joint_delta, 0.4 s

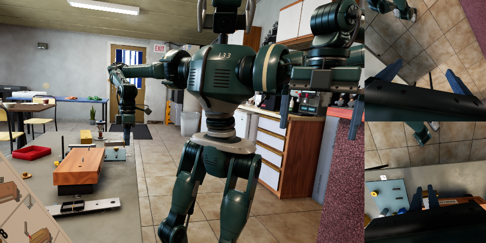R joints 79 75 -104 138 69 -76 96, 281 -269 119, 0 -1 -100, 50 86 -1, 14. L joints 7 102 2 122 104 -92 32, 327 392 302, 0 0 -100, 0 100 0, 110. Torso joints 457. Base. Camera 843 443 373, -78 -60 -17, -61 79 7

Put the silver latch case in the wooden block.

R508288536400542470650486 L503498498501499500500500 B500500500
